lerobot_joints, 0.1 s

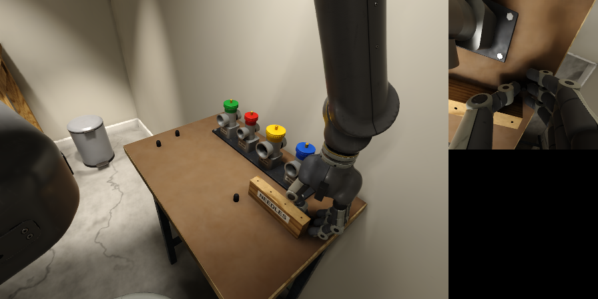R joints 18 54 -16 105 24 28 26, 500 -272 24, 0 -1 -100, 0 -100 1, 12, tips 0 -18 176, 30 14 178, 0 17 178, -30 14 178. Torso joints 886. Camera 118 -279 458, 65 45 -61, 58 -81 3
{"j1.pos": 18.3, "j2.pos": 54.4, "j3.pos": -15.8, "j4.pos": 105.3, "j5.pos": 24.2, "j6.pos": 27.8, "j7.pos": 26.4, "grip.pos": 8, "thumb_x.pos": 0.0, "thumb_y.pos": -17.6, "thumb_z.pos": 175.6, "index_x.pos": 30.3, "index_y.pos": 14.2, "index_z.pos": 177.8, "middle_x.pos": 0.0, "middle_y.pos": 17.4, "middle_z.pos": 178.2, "ring_x.pos": -30.3, "ring_y.pos": 14.5, "ring_z.pos": 177.9, "t1.pos": 886.1}

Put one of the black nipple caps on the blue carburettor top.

{"j1.pos": 18.2, "j2.pos": 54.4, "j3.pos": -15.9, "j4.pos": 105.2, "j5.pos": 24.1, "j6.pos": 28.0, "j7.pos": 26.4, "grip.pos": 0, "thumb_x.pos": 0.0, "thumb_y.pos": -15.6, "thumb_z.pos": 174.5, "index_x.pos": 30.3, "index_y.pos": 14.2, "index_z.pos": 177.8, "middle_x.pos": 0.0, "middle_y.pos": 15.4, "middle_z.pos": 177.2, "ring_x.pos": -30.3, "ring_y.pos": 14.0, "ring_z.pos": 177.8, "t1.pos": 886.1}
